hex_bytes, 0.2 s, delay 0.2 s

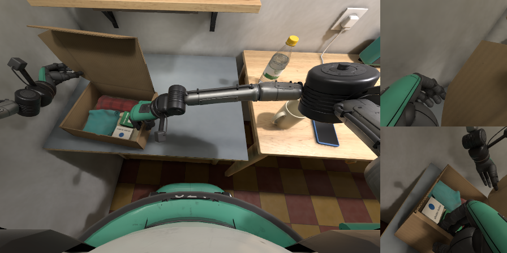R -174 482 247, -18 98 3, -97 -18 16, 4, tips 17 34 124, 25 52 125, 5 52 124, -12 53 121, -27 54 109. L -463 406 461, 46 42 78, 86 1 -51, 50, tips 15 -14 124, 21 -79 126, 4 -80 125, -12 -80 121, -27 -82 110. Base. Head 0 55. Camera 546, 0 89 46, 100 0 0

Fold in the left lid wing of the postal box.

800800800800800800FFF8008008008008008008008008008008008008008008008008008008008008007B3800800800800800800800800800800800800800800800800800800800800
